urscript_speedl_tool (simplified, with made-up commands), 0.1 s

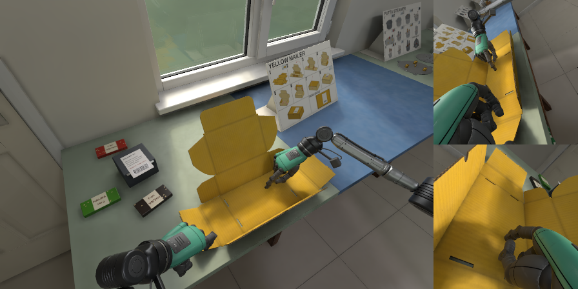R 222 676 494, -11 99 -3, -95 -11 -28, 0, tips 33 78 94, 29 110 121, 5 40 64, -10 38 59, -22 38 55. L -54 570 196, 9 99 10, -72 13 -68, 22, tips 17 -21 106, 17 -73 108, 6 -43 74, -10 -40 66, -22 -39 60. Base. Camera 679, -1 70 71, 100 2 0

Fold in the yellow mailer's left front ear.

right: speedl(in_tool([0.000, 0.000, 0.000, 0.00, 0.00, 0.00]), a=5)
right: rq_move(255)
right: set_thumb([0.000, 0.000, 0.000])
right: set_index([0.000, 0.000, 0.000])
right: set_middle([0.000, 0.000, 0.000])
right: set_ring([0.000, 0.000, 0.000])
right: set_little([0.000, 0.000, 0.000])
left: speedl(in_tool([0.000, 0.000, 0.000, 0.00, 0.00, 0.00]), a=5)
left: rq_move(196)
left: set_thumb([0.063, -0.034, 0.012])
left: set_index([-0.006, -0.040, 0.018])
left: set_middle([-0.002, -0.008, 0.035])
left: set_ring([-0.001, 0.001, 0.011])
left: set_little([0.000, 0.000, 0.000])
set_base([0.000, 0.000, 0.00])
